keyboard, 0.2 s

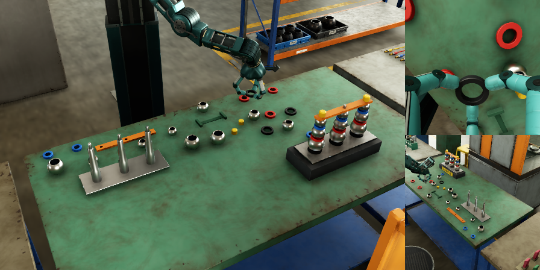R 195 926 1446, 0 100 0, -45 -1 -89, 42, tips 0 -30 138, 25 14 136, -25 15 136. Base. Camera 1806, 0 62 79, 100 0 0

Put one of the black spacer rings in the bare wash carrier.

> r13 x15 thumb 0 0 -1
